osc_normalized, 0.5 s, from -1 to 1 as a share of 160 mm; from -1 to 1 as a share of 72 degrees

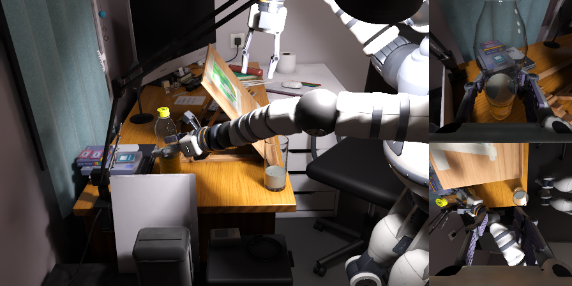R 398 -101 342, 17 5 -98, -98 13 -17, 52. L 659 -124 111, 82 -43 -37, -47 -89 1, 54. Camera 465 815 608, 5 -89 -46, -100 -3 -5

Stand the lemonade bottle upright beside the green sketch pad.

[0.000, 0.000, 0.000, 0.000, 0.000, 0.000, 0.14, 0.002, 0.000, -0.018, 0.000, 0.000, 0.000, -0.10]
